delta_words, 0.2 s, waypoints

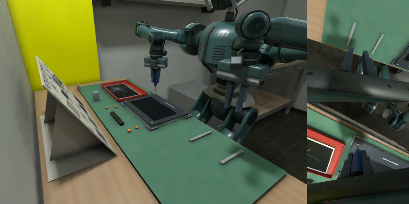R 16 280 898, 0 100 0, 95 0 -32, 17. L 231 211 452, 0 100 0, -65 0 76, 22. Base. Camera 392, 1 41 91, 100 -2 0

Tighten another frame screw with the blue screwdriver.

R left 1 ccw 49 close 17 L down 1 B500500500
